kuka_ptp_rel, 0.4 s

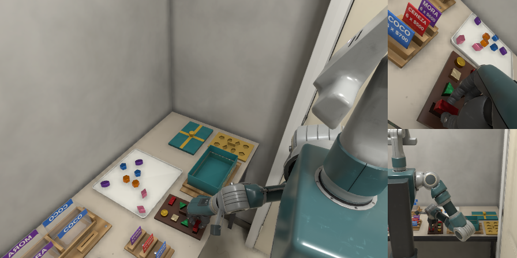R joints -26 33 -22 135 -8 -69 43, 312 -144 843, 0 0 -100, 100 -3 0, 4, tips 15 33 124, 16 60 126, 6 44 65, -10 42 59, -21 41 53. Torso joints 787. Base. Camera 170 287 1628, 29 -72 -63, -92 -40 4

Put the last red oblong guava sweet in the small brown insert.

PTP_REL {A1 -0.39, A2 -0.64, A3 -0.14, A4 -2.28, A5 -0.94, A6 2.17, A7 0.67}
GRIP(0.0)
